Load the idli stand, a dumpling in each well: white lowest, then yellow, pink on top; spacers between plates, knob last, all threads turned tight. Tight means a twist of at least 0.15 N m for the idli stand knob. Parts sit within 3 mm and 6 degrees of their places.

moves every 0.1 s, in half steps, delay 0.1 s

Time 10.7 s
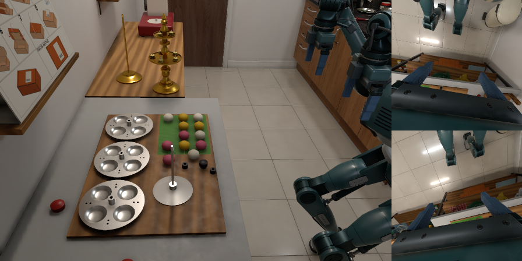C536 R603605497499600500500500400110e635564563 L607604425501600499499499400110e643566362

hold
B503501503
B511502510
B522505519
B533508529
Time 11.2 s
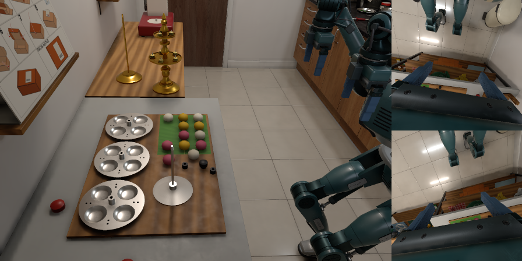C536 R598605494499600500503500400110e628564561 L604604422501600499502499400110e642566359

B543511537
B551513544
B556514549
B560515553
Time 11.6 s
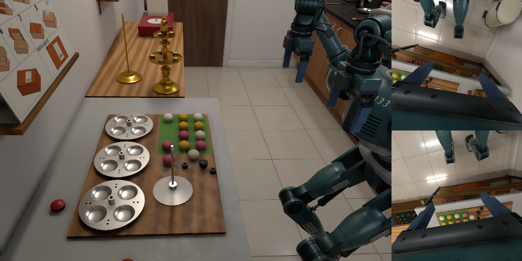C536 R573605476499600500516500401110e595564547 L589604406501600499515499401110e635566349

B562516555
B562517555
B560517553
B556515550
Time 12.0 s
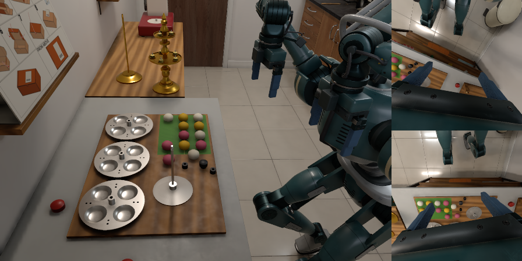C536 R546605449500600500532500405110e555564523 L573604382501600500531499405110e628566334

B551513546
B543511539
B535508530
B525506522
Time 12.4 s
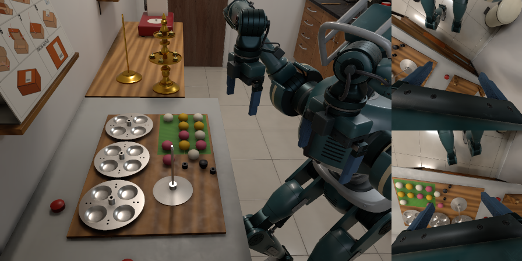C536 R529605427500600500543500410110e530564501 L565604364501600500543500410110e625566323

B514503513
hold
hold
hold
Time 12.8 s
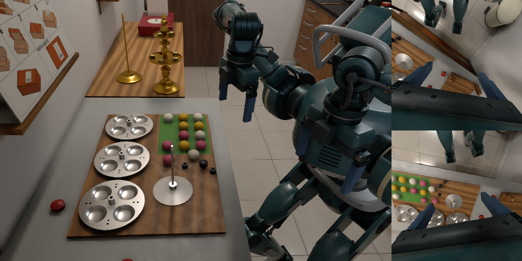C536 R527605423500600500545500411110e525564497 L564604361501600500545499411110e624566321

hold
hold
hold
hold
R500492500e500492500 L500492500e500492500
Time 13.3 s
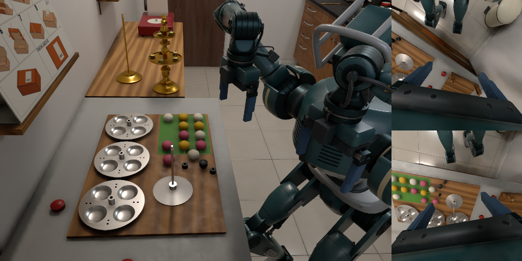C536 R527605423500600500545500411110e525564497 L564604361501600500545499411110e624566321

R500478500e500478500 L500478500e500478500
R500462500e500464500 L500462500e500464500
R500452500e501458499 L500452500e499458501
R500450500e501456499 L500450500e500456503
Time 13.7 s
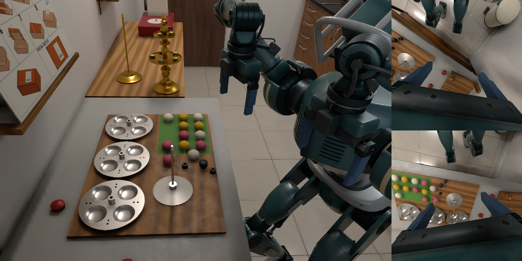C536 R527597423500600500545500411110e525558497 L563596361501600500545499411110e624559321

R500456500e500458500 L500456500e500458500
R500468500e499460501 L500470500e500462497
R500486500e497476503 L500486500e502476496
hold
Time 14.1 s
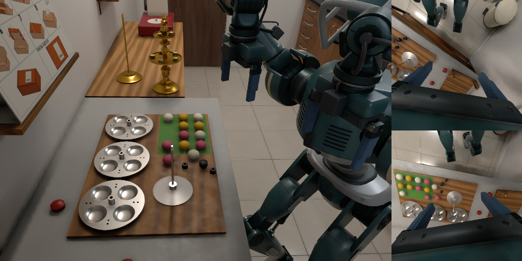C536 R527590423499600500545500411110e525550497 L564589361501600500545499411110e624551321

hold
hold
hold
R497516508499510496460
R489538518495524488460 L500500500
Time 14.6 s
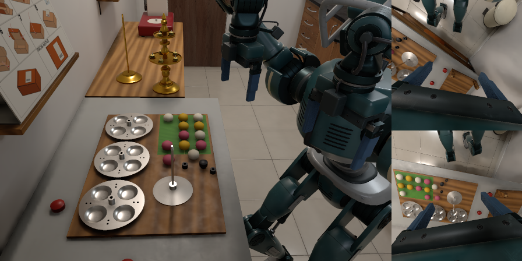C536 R527590423500600500545500410109e525551498 L564589361501600500545499411110e624551321

R481562530493540483460
R477580537489552478460e486550569
R476588540487556477465e490558576
R475590541489556475500e493568579
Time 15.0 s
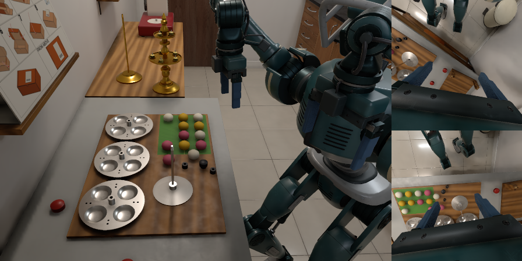C536 R522605430513599490512489401073e521561512 L563589361501600500545499411110e624551321

R472588541489556475500e498574576
R472586541489558475500e507576574
R474588540489558475500e511588573
R472588538489556475500e517600570
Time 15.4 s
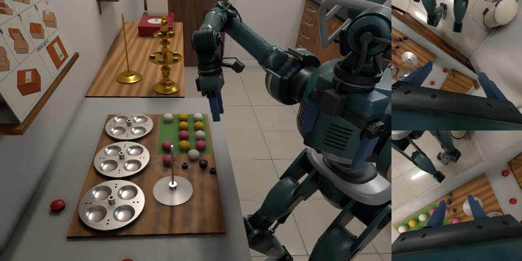C536 R516625439524593473466482408052e523579529 L563589361501600500545500411110e624551321

R469586538489556475500e527604567
R468586539489556475500e539590559
R468588539489558475500
R468588539489558475500
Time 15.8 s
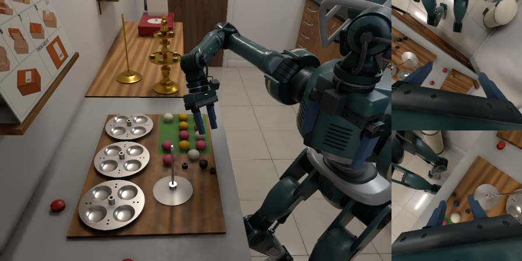C536 R509645448525585453427485433052e531599542 L563589361501600500545499411110e624552321

R467586541489556475500
R465582539490554477500
R473566532493544483500e531518520
R482544522495530488500e518506511
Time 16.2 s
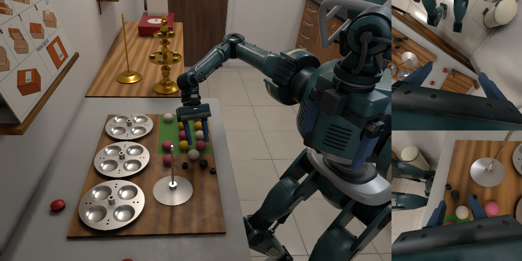C536 R502663456517576437405497470052e540608548 L563589361501600500545499411110e624551321

R491522511498514494500e507502505
R497506503500504500500e503502503
Re500500503
R500500500500500500500
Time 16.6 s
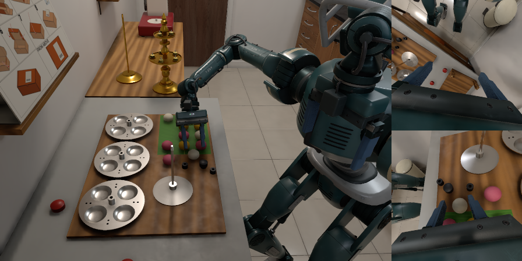C536 R500668458513574434402500480052e542608549 L563589361501600500545499411110e624551321

hold
hold
R500512497
R500526497
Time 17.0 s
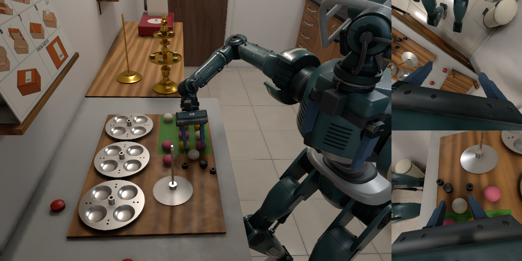C536 R500668458513574434402500480052e541608548 L564589361501600500545499411110e624551321

R499532499499500501500
R499530499
R499518499
hold
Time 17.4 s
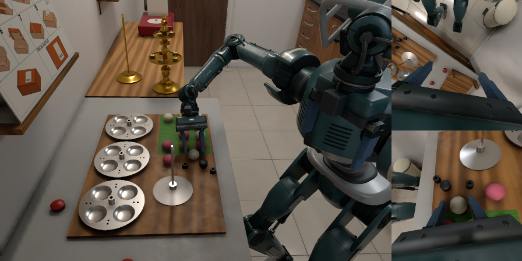C536 R500674458513574433402499480052e539607547 L563589361501600500545499411110e624551321

hold
hold
R500500500500500500483
hold
hold
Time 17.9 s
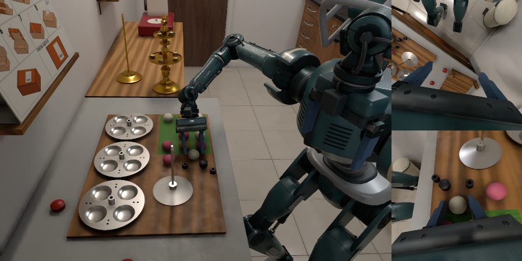C536 R500675458513574433402499480042e539607547 L563589361501600500545499411110e624551321

hold
hold
hold
R499490499
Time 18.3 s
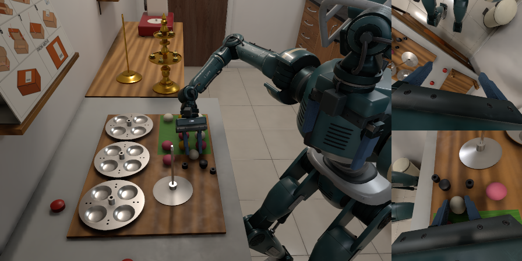C536 R500675458513574433402499480036e539607547 L563589361501600500545499411110e624551321

R495470494
R477456477500506500497
R452456452500516500496
R433462431500522500508
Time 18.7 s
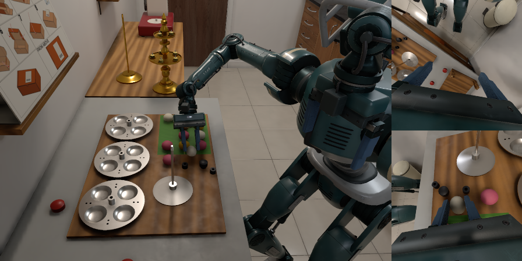C536 R494667452509574433401499485034e535605545 L564589361501600500545499411110e624551321

R424470423500524500500
R441480440500520500500
R472492471
hold
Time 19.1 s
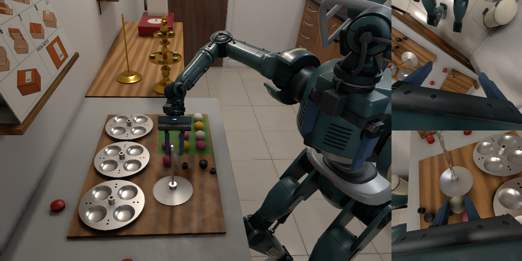C536 R482662440501574433400500498034e524601536 L563589361501600500545499411110e624551321

hold
hold
R488498487500504500500
R471498470500510500500
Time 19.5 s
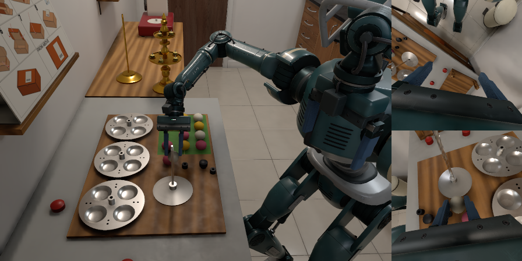C536 R481662439500574432400500500035e523601535 L564589361501600500545499411110e624551321

R448496450500516500500
R433494434500522500500
R426494426500524500500
R423496426500524500500e451476418
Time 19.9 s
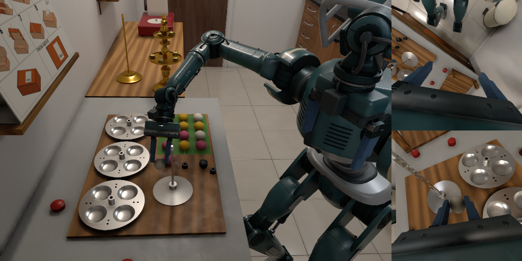C536 R468661426490574433401500515035e513598522 L563589361501600500545499411110e624551321

R422500425500526503500
R421502423500526503500
R423508426500526500500
R422512428500526500500
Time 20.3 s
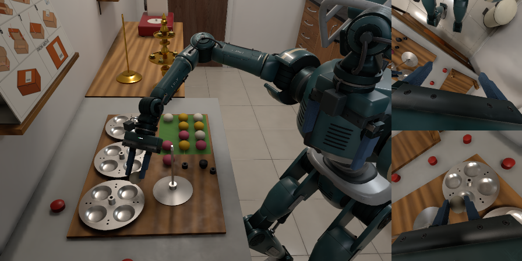C536 R451662409478574436406500533035e503595502 L564589361501600500545499411110e624551321

R422516428499526501500
R425520428499524501500
R430528434501522501500
R439534444501520501500
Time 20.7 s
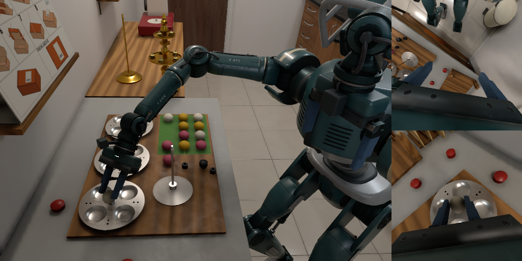C536 R435666394467574441413501549035e499601479 L564589361501600500545499411110e624551321

R460538464500514500500
R482536486499508501500
R493522498
R499508501501500501500
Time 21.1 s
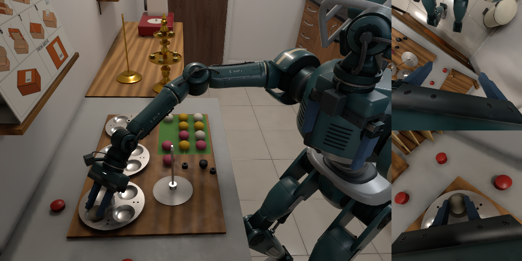C536 R429673389463573443417501555035e500608470 L563589361501600500545499411110e624551321

hold
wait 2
R500502500500500500518
hold
hold
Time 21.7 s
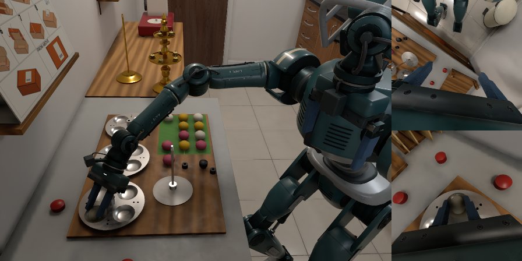C536 R429673389463573443417500555039e500608470 L564589361501600500545499411110e624551321

hold
R500494500
R503478503
R509464513500498500500
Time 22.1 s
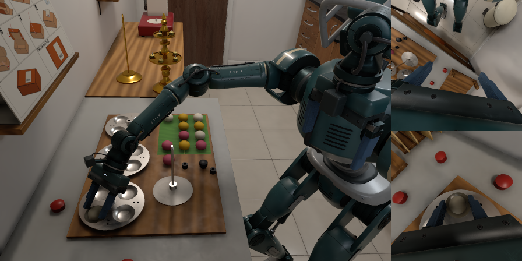C536 R429672389463573443417500555052e500606470 L563589361501600500545499411110e624551321

R527464540500494500500e498446558
R549474567500490500500
R562486581500488500500
R567498585501486499500e514480608
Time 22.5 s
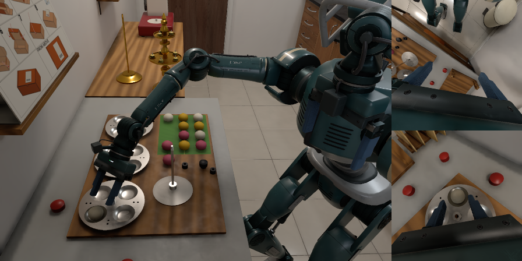C536 R437666399465573441414500551052e500595487 L563589361501600500545499411110e624551321

R567502585500486497500e522502615
R566502586499486499500e530514615
R567502585500486500500e538518608
R567500585500486500500e546524606
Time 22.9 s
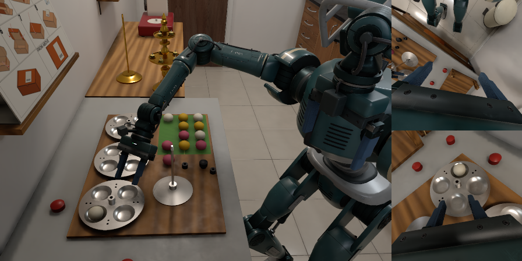C536 R452666418471573438409500542052e507596512 L563589361501600500545499411110e624551321

R566502586501486499500
R564502587501486499500
R566502586500486500500
R566502586500486500500
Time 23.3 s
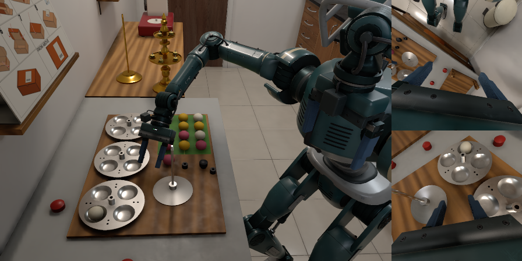C536 R466666437477573436406499533052e520601533 L563589361501600500545499411110e624551321

R566502586500486500500
R566502586500486500500
R566502586501486499500
R567504587500486497500
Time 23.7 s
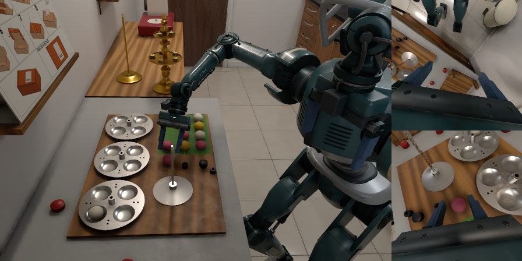C536 R481667456483573434403499523052e540607548 L563589361501600500545499411110e624551321

R566504589499486499500e605536543
R564504587500486500500
R565502584501486499500
R565502584501486499500
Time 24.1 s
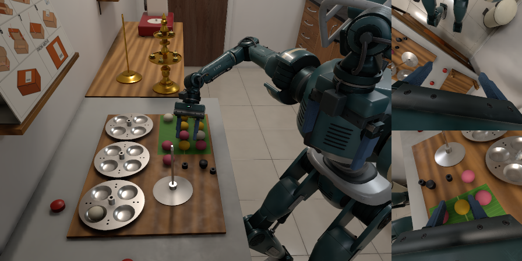C536 R495667475490573433401499513052e563613556 L563589361501600500545499411110e624551321

R550502568500490500500e579518507
R534502547500492500500e549514501
R517502525
hold
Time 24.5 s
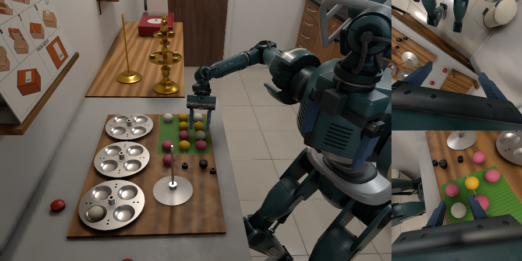C536 R505667487495573432400499506052e576616556 L564589361501600500545499411110e624551321

R500500500501500499500
hold
hold
R499516501
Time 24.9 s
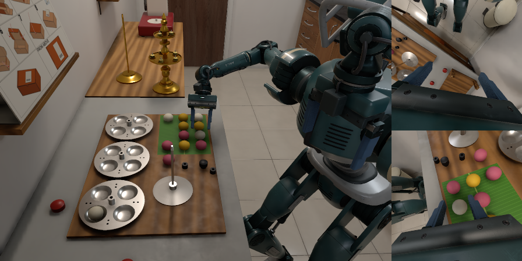C536 R505667488495574433400499506052e575616556 L563589361501600500545499411110e624551321

R499530501
R499534501
R500530503
R500518503
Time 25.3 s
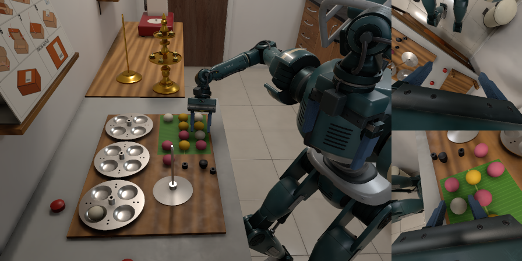C536 R505673488495574432400499506052e574616556 L563589361501600500545499411110e624551321

hold
hold
hold
R500500500500500500482
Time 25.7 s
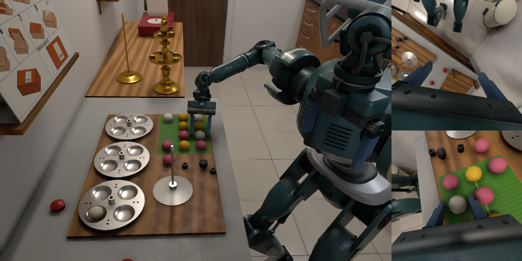C536 R505675488495574433400499506052e574616556 L563589361501600500545499411110e624551321

hold
hold
hold
R499490499
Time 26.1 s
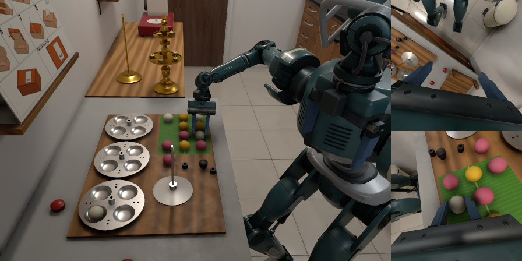C536 R505675488495574433400499506036e574616556 L563589361501600500545499411110e624551321

R498474494e501504499
R487462477e485504498
R472458450
R459462427
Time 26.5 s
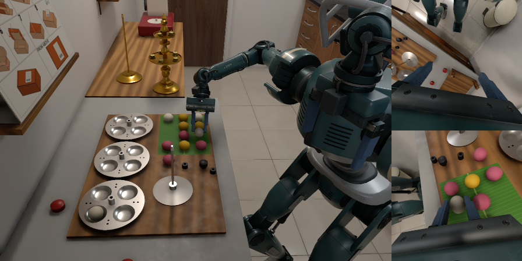C536 R502668483495574433400499506035e569615556 L564589361501600500545499411110e624551321

R454472415
R450480411
R450484411
R450484411
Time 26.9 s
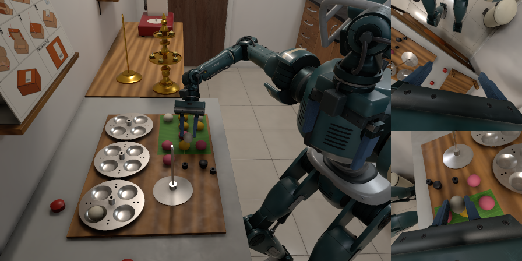C536 R491662463496574433400500506035e547609551 L563589361501600500545499411110e624551321

R449486409
R449490409
R449494409e413470433
R450498411e419472427
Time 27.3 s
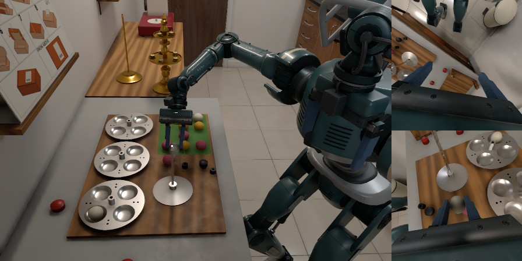C536 R480660443496574433400500506035e526602538 L563589361501600500545499411110e624551321

R450502411e425476419
R450506411e433484415
R447508411e440492412
R447512411
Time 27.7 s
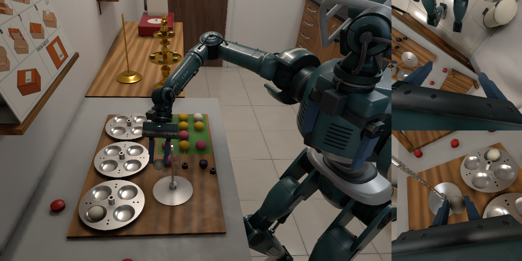C536 R469661423496574432400500506035e511598519 L563589361501600500545499411110e624551321

R448516412
R450518414
R448520412
R451524415
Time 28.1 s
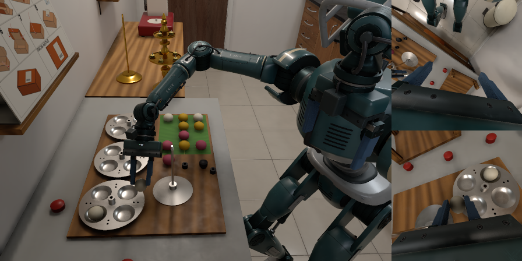C536 R457664402496573432400500506035e501603498 L563589361501600500545499411110e624551321

R456530424
R465534443
R480538472
R491530492
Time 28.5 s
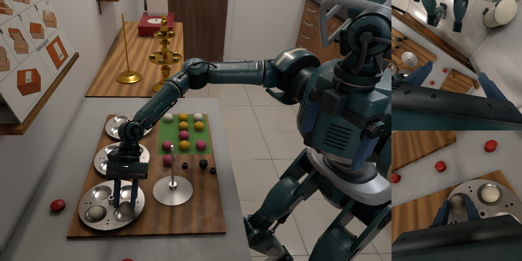C536 R450672389496573432400500506035e499610481 L563589361501600500545499411110e624551321

R496514501
hold
hold
R501500501500500500517
hold
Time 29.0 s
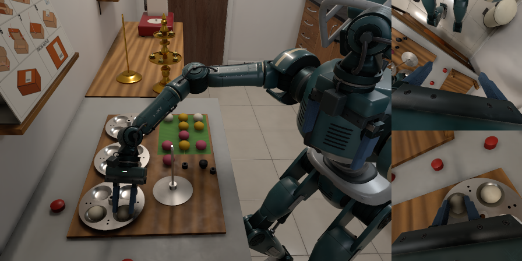C536 R450673390496573432400500506035e500611481 L563589361501600500545499411110e624551321

R499500501
hold
R500488503
R501468507
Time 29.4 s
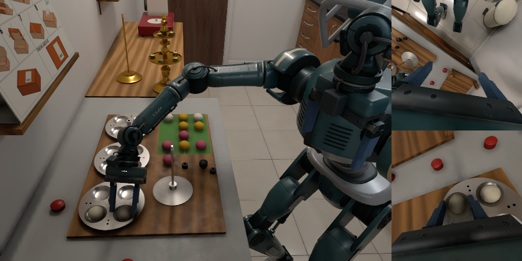C536 R450673390496573432400500506052e499611481 L563589361501600500545499411110e624551321

R505458533500504500500
R512462570500506500500e507456577 Le501500499
R514474597500508500500
R516486609500510500500
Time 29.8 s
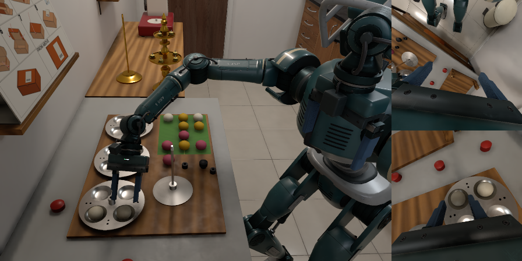C536 R451665400493573432400500509052e501603497 L563589361501600500545499411110e624551321

R518492610501510499500
R518494610501508499500
R518494607500508500500
R518496610500508500500
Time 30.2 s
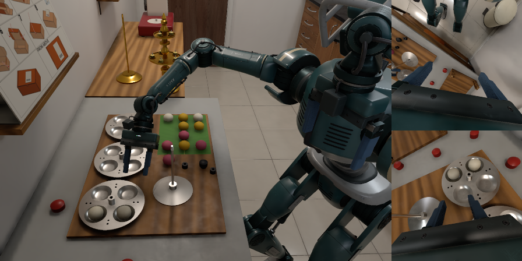C536 R455663425488574433401499517052e510601519 L563589361501600500545499411110e624551321

R518496610499510499500
R516498609499510499500
R516500609501508499500
R516502609501508499500
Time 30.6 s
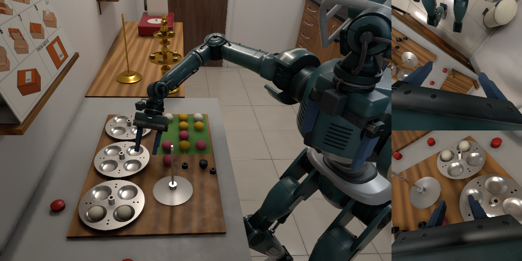C536 R459662450483573434403500524052e524603537 L563589361501600500545499411110e624551321

R516504609500510500500
R516506611500510500500
R518508610500508500500
R516508609500510500500
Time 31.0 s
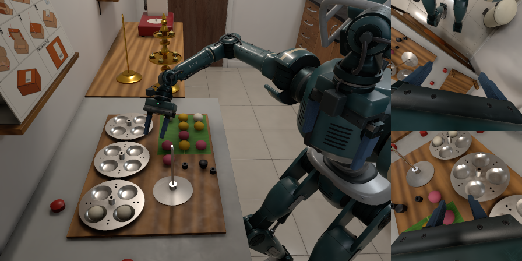C536 R463663474478573435405499531052e540607548 L564589361501600500545499411110e624551321

R516508609501510499500e565520528
R516510609501510499500e561526523
R515510610500510500500e554520519
R518512610500508500500e547514514
